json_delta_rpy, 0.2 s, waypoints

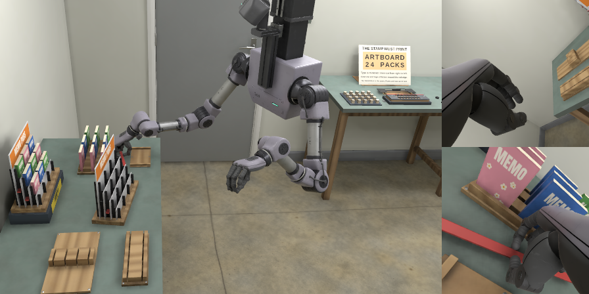R 592 -462 15, 0 0 -100, 88 -48 0, 2, tips 15 33 108, 22 57 109, 5 44 65, -12 42 58, -27 39 53. L 539 355 294, 55 21 -80, -83 24 -51, 14, tips 15 -32 124, 22 -62 125, 5 -61 125, -12 -62 122, -31 -63 110. Base. Camera 1383 1313 1189, -54 -68 -50, -80 60 6

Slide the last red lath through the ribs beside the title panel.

{"right": {"position": {"x": 0.0, "y": 0.1, "z": 14.0}, "grip": 0.00, "thumb": {"thumb_x": 0.6, "thumb_y": 3.6, "thumb_z": -1.3}, "index": {"index_x": 0.0, "index_y": -3.6, "index_z": -2.0}, "middle": {"middle_x": 0.0, "middle_y": 0.5, "middle_z": -0.2}, "ring": {"ring_x": 0.1, "ring_y": 0.3, "ring_z": -0.8}, "little": {"little_x": 0.2, "little_y": 0.0, "little_z": 0.0}}, "left": {"position": {"x": 0.0, "y": 0.0, "z": 0.1}, "thumb": {"thumb_x": -0.1, "thumb_y": 0.0, "thumb_z": 0.0}, "index": {"index_x": 0.4, "index_y": -0.6, "index_z": 0.1}, "middle": {"middle_x": 0.0, "middle_y": -0.1, "middle_z": 0.0}, "ring": {"ring_x": -0.2, "ring_y": 0.0, "ring_z": 0.0}, "little": {"little_x": 0.0, "little_y": 0.5, "little_z": -0.5}}}
